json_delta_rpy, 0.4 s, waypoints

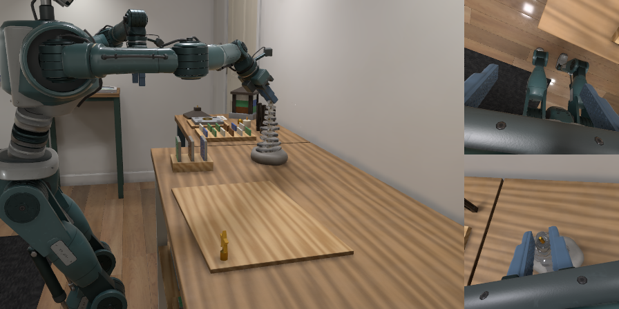R 690 -102 210, 69 14 -71, 19 -98 0, 21. L 309 170 250, 0 0 -100, 0 -100 0, 110. Base. Camera 18 -1368 387, 38 89 -25, 92 -39 2

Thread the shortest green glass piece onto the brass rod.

{"right": {"position": {"x": -0.1, "y": 0.0, "z": 0.1}, "grip": 0.32}, "left": {"position": {"x": 0.0, "y": -0.1, "z": 0.0}}, "base": {"forward": -0.1, "left": -0.2, "turn_left": 0.0}}
